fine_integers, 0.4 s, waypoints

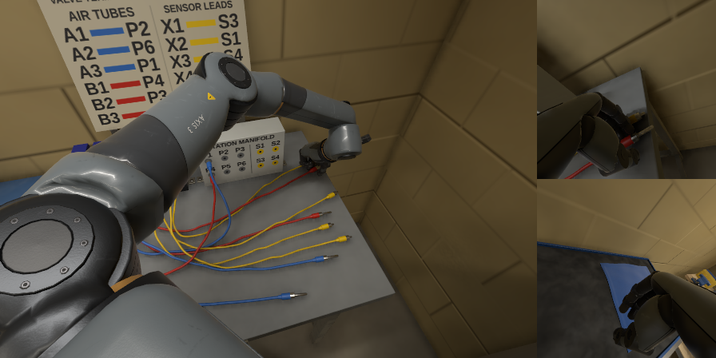R 347 -452 276, -1 1 -100, 3 -100 -1, 23, tips 17 27 123, 25 66 124, 6 66 125, -13 40 67. L 674 255 17, 9 -4 -100, -33 -94 1, 23, tips 17 -27 123, 25 -66 125, 6 -67 124, -13 -40 66. Base. Head 35 48. Camera 114 45 609, 55 38 -74, 57 -82 0
34679,-45187,27643,-31346,-404,105,2250,1684,2693,12328,2523,6579,12436,560,6607,12455,-1311,4027,6653,67394,25451,1656,30729,-5216,1424,2260,1701,-2739,12336,2528,-6638,12455,560,-6660,12398,-1309,-4002,6648,0,0,0,6118,8388

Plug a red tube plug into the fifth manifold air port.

34762,-45173,27635,-31347,-404,117,2235,1650,2701,12354,2532,6573,12438,560,6673,12429,-1348,4024,6664,67399,25440,1144,30652,-5208,1408,1438,1701,-3139,12336,2528,-6138,12455,560,-6256,12495,-1321,-4037,6628,2,0,-4,6104,8388
